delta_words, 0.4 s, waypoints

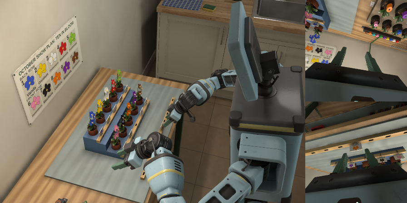R 99 1206 1203, -48 86 15, -29 0 -96, 53. L -111 991 773, -73 66 17, -22 0 -97, 59. Base. Camera 2124, 1 66 75, 100 -2 0

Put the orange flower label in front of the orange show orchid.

R left 22 down 42 away 8 tipaway 0 L right 0 B500500500
